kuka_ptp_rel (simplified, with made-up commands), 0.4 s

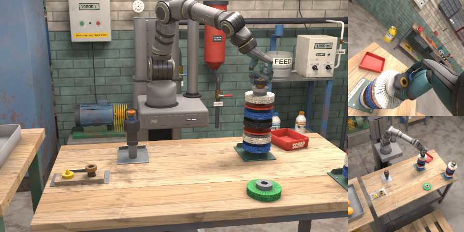R joints -3 18 33 87 20 52 -54, 432 309 280, 0 -1 -100, 22 97 -1, 28, tips 11 11 105, 13 65 105, 5 38 53. Torso joints 501. Base. Camera 1673 -155 559, -95 12 -30, 13 99 0

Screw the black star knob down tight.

PTP_REL {A1 -19.21, A2 -5.75, A3 -11.00, A4 5.52, A5 -38.55, A6 -4.09, A7 72.97}
GRIP(12.4)
